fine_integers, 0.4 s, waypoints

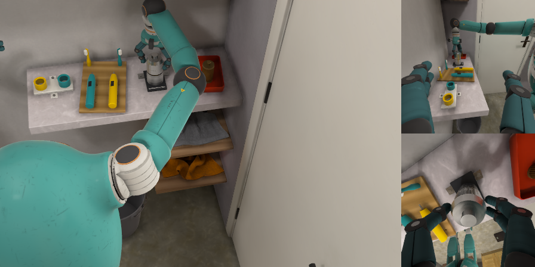R 624 -265 98, 0 0 -100, -23 -97 0, 61, tips 0 -40 145, 12 39 146, -12 39 146. L 481 208 215, 10 -99 -7, -99 -9 -6, 126, tips 0 75 145, 12 -74 147, -12 -74 147. Base. Camera -618 -320 1357, 60 -6 -80, -2 -100 6
62364,-26512,9789,-31161,3642,-23,6128,0,-3971,14523,1151,3877,14622,-1152,3856,14648,48068,20777,21455,13076,-12564,12842,12610,0,7515,14544,1152,-7409,14653,-1151,-7409,14653,0,0,0

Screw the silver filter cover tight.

62373,-26503,9787,-29675,-10265,-118,6163,0,-3992,14524,1152,3884,14629,-1151,3855,14647,48074,20801,21458,13076,-12566,12843,12610,0,7516,14544,1152,-7410,14652,-1152,-7410,14652,1,0,0
